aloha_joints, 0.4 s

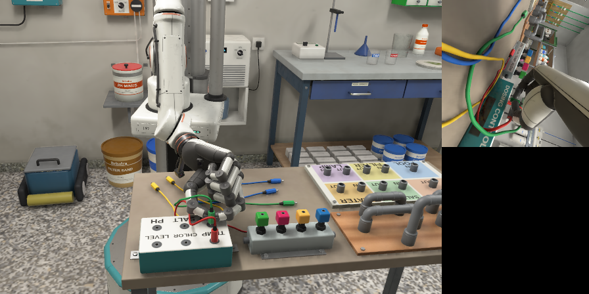R joints -14 32 124 -10 -66 -49, 711 228 75, 95 -2 -31, 4 100 3, 0, tips 23 53 155, 27 78 158, 9 64 89, -15 61 80, -31 59 72. Torso joints 527. Base. Camera 1348 288 547, -90 -7 -43, -9 100 3
[-0.238, 0.562, 2.173, -0.167, -1.144, -0.855, 0.00, 0.023, 0.053, 0.155, 0.027, 0.078, 0.158, 0.009, 0.064, 0.089, -0.015, 0.061, 0.080, -0.031, 0.059, 0.072, 0.527, 0.000, 0.000, 0.000]

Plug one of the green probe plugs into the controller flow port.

[-0.233, 0.590, 2.164, -0.165, -1.163, -0.846, 0.00, 0.027, 0.072, 0.145, 0.030, 0.058, 0.145, 0.009, 0.063, 0.089, -0.015, 0.061, 0.080, -0.030, 0.059, 0.073, 0.526, 0.000, 0.000, 0.000]
